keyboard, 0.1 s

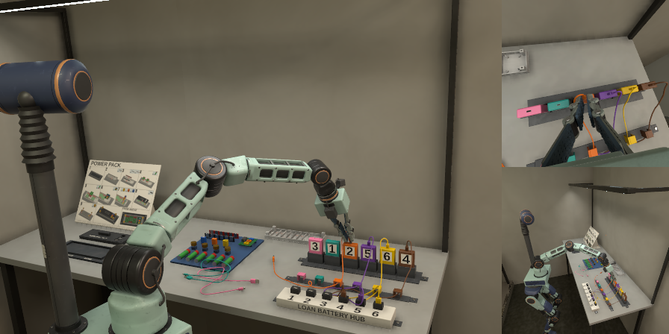R 286 669 1556, 37 89 28, 88 -24 -41, 9. Base. Camera 1644, -2 26 97, 100 6 0

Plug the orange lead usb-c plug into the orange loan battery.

> d1 w2 x9
